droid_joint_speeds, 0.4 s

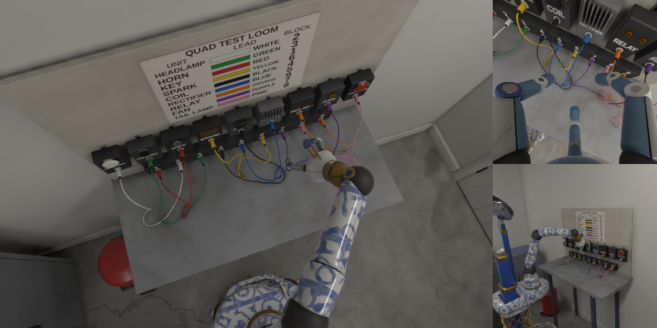R joints 39 13 -4 84 38 67 39, 532 -245 278, 60 20 -78, 3 -97 -22, 70, tips 0 -43 145, 38 22 145, -38 21 145. Torso joints 477. Base. Camera 260 15 1225, 30 -10 -95, -30 -95 0

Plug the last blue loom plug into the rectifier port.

done
